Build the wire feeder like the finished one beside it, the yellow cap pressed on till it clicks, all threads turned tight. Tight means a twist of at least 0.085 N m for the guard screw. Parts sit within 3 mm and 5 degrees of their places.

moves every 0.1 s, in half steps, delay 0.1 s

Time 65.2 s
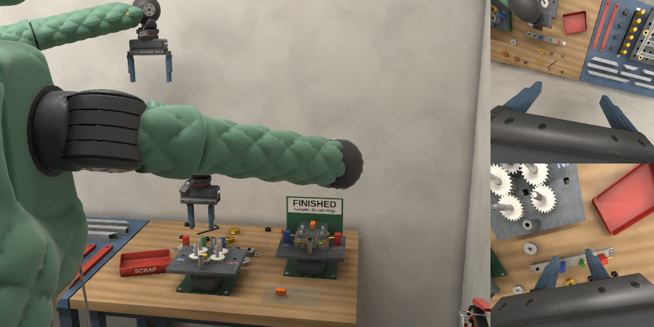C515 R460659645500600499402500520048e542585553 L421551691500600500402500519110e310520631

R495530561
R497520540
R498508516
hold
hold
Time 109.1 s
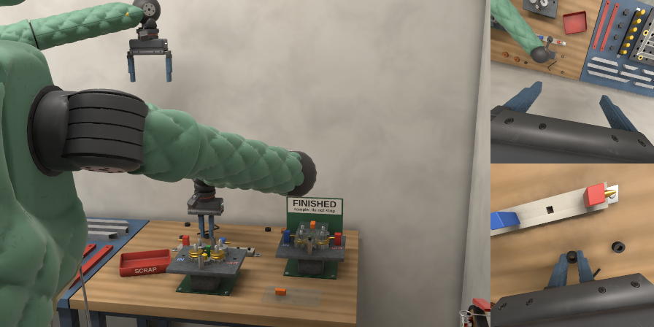C515 R461676675500600500402500520019e525593568 L421551690500600500402500519110e310519631

R515434409e554478457
R516436401e556474452
R516442401e553478448
R515448400e550482447
R516450396e549482442
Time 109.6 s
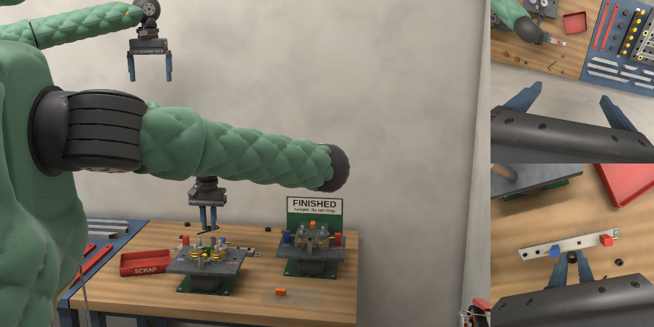C515 R465661651500600500402500520019e542586552 L421551690500600500402500519110e310520631

R516454396e546484441
R517458395e544482438
R518462391e544482434
R519468389e541484430
R519476389e537484429
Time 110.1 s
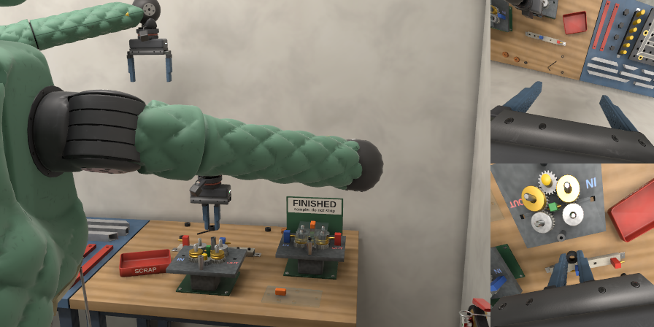C515 R470651624500600500402500520019e556580532 L421551690500600500402500519110e310520631

R518486393e535484430
R514496402
R510502422
R507504445
R503502471
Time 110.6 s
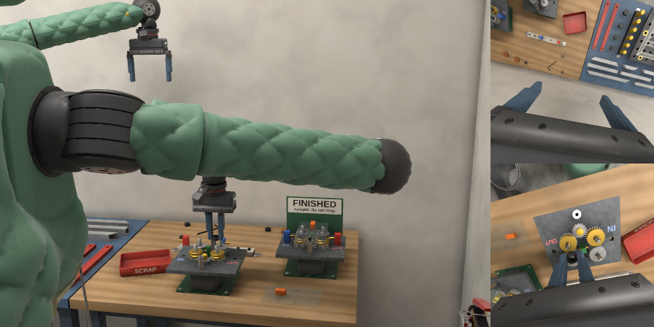C515 R474650601500600500402500520019e563576515 L420551690500600500402500519110e310520631

R499500491
hold
hold
R499502497
R499508497
